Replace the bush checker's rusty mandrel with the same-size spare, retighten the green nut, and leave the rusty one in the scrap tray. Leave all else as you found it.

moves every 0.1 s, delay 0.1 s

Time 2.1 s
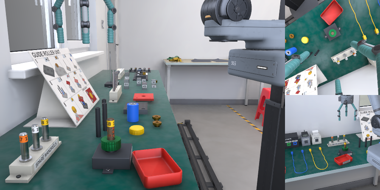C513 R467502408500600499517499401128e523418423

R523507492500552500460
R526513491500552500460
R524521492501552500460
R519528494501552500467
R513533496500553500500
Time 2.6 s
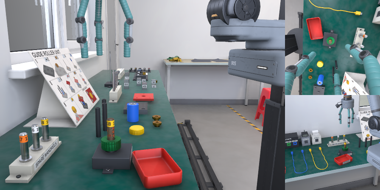C513 R479509404500600500429500430093e532414418

R508535497500553500500
R504536499500552500500
R501536499500552500500
R500534500500552501500
R500530500501553501500
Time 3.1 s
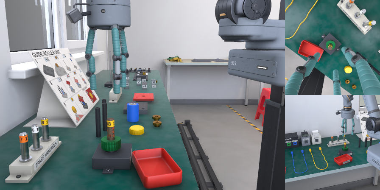C513 R482529403501600499402501521074e528418412

R501523500501553501500
R500515500500549501500
R500507500500530501500
R500502500500511500500
hold
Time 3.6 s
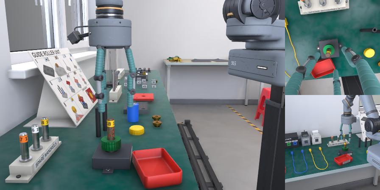C513 R482538403500600500444500583074e524423408

hold
R500510496
R499521491500501500500
R499528490500502500500
R499531492500502501500
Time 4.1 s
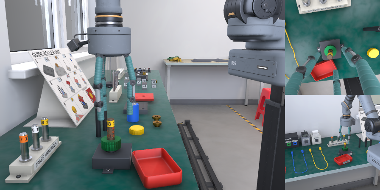C513 R482544400501600500446500584074e521426407

R500532496500502501500
R500530498500503500492
R500526500
R500521500500502501500
R500512500
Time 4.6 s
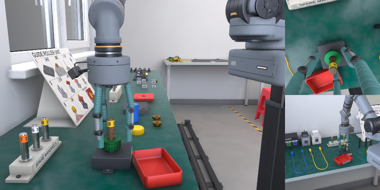C513 R482560399501600500449500586067e513435404

hold
hold
R500499500500500500473
hold
hold
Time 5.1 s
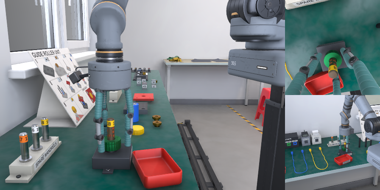C513 R482562399500600500450500587061e512437403

hold
hold
hold
hold
hold
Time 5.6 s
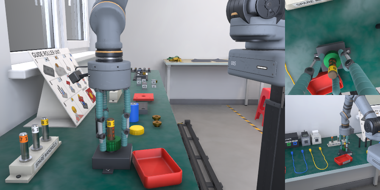C513 R481562399500600500450500587049e512437404

hold
hold
R501500499500477500500
R501500499500453500500
R501500499500444499500
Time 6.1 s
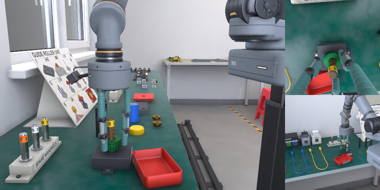C513 R481562399500600500432500573048e512437404

R501500499500444499500
R501500499500444499500
R501500499500444499500
R501500499501444499500
R500500499501444499500
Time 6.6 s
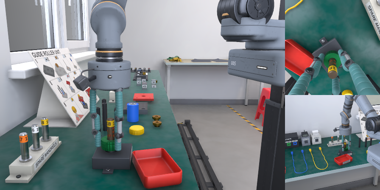C513 R481562399500600500403500477048e509436405

R500500499501444499500
R500500500501444500500
R500500500500444500500
R500500499500444500500
R500500499501445500500
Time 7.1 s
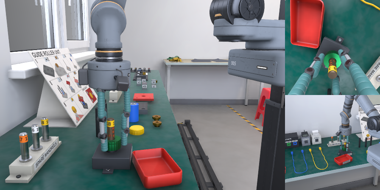C513 R481561399500600500471500404048e507435407

R500500499501445500500
R500500499501444500500
R500500499501444500500
R500500499501444500500
R500500499501444500500
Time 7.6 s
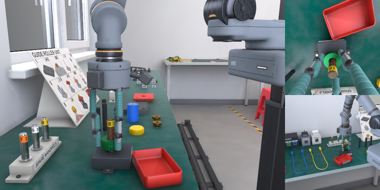C513 R481561399500600500568500427048e506435408

R500500499501444500500
R500500499501444500500
R500500499501444500500
R500500499501445500500
R500500499501445500500
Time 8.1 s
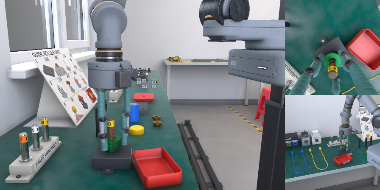C513 R481561399500600499597500522048e506435410

R500500499501444500500
R500500499501444500500
R500500499501448500500
R500500499501467500500
hold
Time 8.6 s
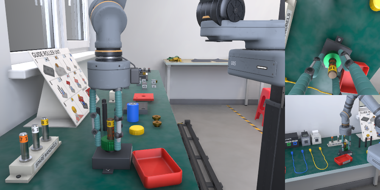C513 R482561399500600499536500593048e506435412

hold
hold
R500500499501500500510
R500500499501500500507
hold
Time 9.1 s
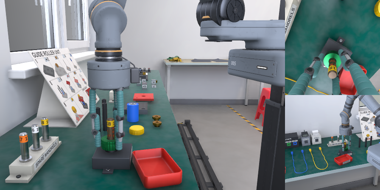C513 R482561399500600500531500595052e506436412

hold
hold
hold
hold
hold
R500500500500524501504
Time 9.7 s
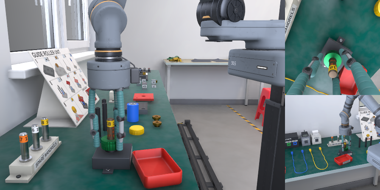C513 R482561399500600500531500595055e506436412

R500500501500547501500
R500500500500555500500
R500500500500555500500
R500500500500556500500
R500500500500556500500
